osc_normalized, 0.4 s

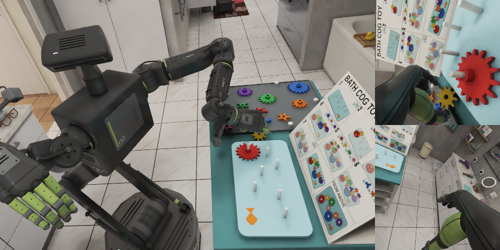R 264 -386 333, 0 0 -100, 100 0 0, 96, tips 15 -12 123, 21 106 124, 4 106 125, -13 107 122, -28 104 102. L 492 238 50, 6 60 -80, -99 -7 -12, 38, tips 15 -10 124, 15 -83 125, 6 -44 74, -10 -40 67, -21 -39 60. Base. Camera 685 -500 738, -43 64 -64, 88 46 -12

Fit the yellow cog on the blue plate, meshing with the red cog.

[0.000, 0.000, 0.000, 0.000, 0.000, 0.000, -1.00, 0.000, 0.000, 0.000, 0.000, 0.000, 0.000, 0.000, 0.000, 0.000, 0.000, 0.000, 0.000, 0.000, 0.000, 0.000, 0.017, 0.037, -0.072, 0.000, 0.000, 0.000, 0.20, 0.000, 0.000, 0.000, 0.000, 0.000, 0.000, 0.000, 0.000, 0.000, 0.000, 0.000, 0.000, 0.000, 0.000, 0.000, 0.000, 0.000, 0.000]
